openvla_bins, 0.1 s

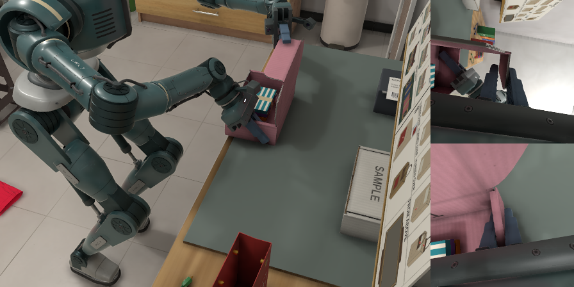R 122 -18 1250, 64 69 33, -33 63 -70, 9. L 178 -249 1269, 1 65 -76, -6 -76 -65, 15. Base. Camera 851, 0 -75 -67

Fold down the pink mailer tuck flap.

128 128 128 128 128 128 10 130 125 125 140 105 154 61 128 128 128
